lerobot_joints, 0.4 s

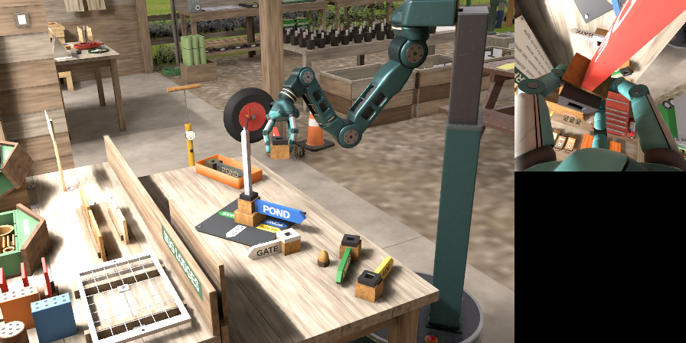R joints -32 33 119 17 -105 -149, 413 329 315, -20 46 -87, -92 -40 0, 46, tips 0 -60 155, 15 8 154, -15 8 154. Torso joints 636. Base. Camera -89 1878 892, 34 -86 -38, -94 -35 -5
{"j1.pos": -31.7, "j2.pos": 32.8, "j3.pos": 118.7, "j4.pos": 17.5, "j5.pos": -104.9, "j6.pos": -148.9, "grip.pos": 31, "thumb_x.pos": 0.0, "thumb_y.pos": -59.8, "thumb_z.pos": 155.1, "index_x.pos": 14.6, "index_y.pos": 8.4, "index_z.pos": 154.4, "middle_x.pos": -14.7, "middle_y.pos": 8.5, "middle_z.pos": 153.9, "t1.pos": 635.7, "forward.pos": 0.0, "left.pos": 0.0, "turn_left.pos": 0.0}

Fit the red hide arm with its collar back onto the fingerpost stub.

{"j1.pos": -27.6, "j2.pos": 47.0, "j3.pos": 111.7, "j4.pos": 8.2, "j5.pos": -110.5, "j6.pos": -141.9, "grip.pos": 21, "thumb_x.pos": 0.0, "thumb_y.pos": -25.8, "thumb_z.pos": 151.2, "index_x.pos": 0.1, "index_y.pos": -0.3, "index_z.pos": 146.8, "middle_x.pos": 2.9, "middle_y.pos": -1.2, "middle_z.pos": 144.0, "t1.pos": 635.7, "forward.pos": 0.1, "left.pos": 0.0, "turn_left.pos": 0.0}
